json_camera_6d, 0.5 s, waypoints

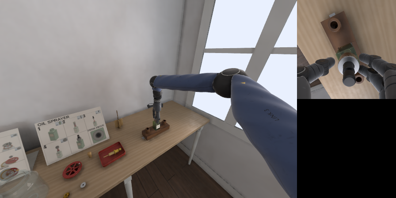R 73 180 899, 0 90 44, -11 -44 89, 53, tips 0 -38 176, 15 37 178, -15 38 178. Base. Camera 715, 0 -90 -44
{"arm": {"position": [0.073, 0.180, 0.899], "rotation": [-0.993, 0.054, -0.100, -0.114, -0.440, 0.891], "gripper": 0.053, "thumb": [0.000, -0.038, 0.176], "index": [0.015, 0.037, 0.178], "middle": [-0.015, 0.038, 0.178]}, "base": [0.000, 0.000, 0.000]}

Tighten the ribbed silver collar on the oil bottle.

{"arm": {"position": [0.076, 0.179, 0.900], "rotation": [-0.418, 0.405, -0.813, -0.909, -0.180, 0.377], "gripper": 0.053, "thumb": [0.000, -0.037, 0.176], "index": [0.015, 0.037, 0.178], "middle": [-0.015, 0.037, 0.178]}, "base": [0.000, 0.000, 0.000]}
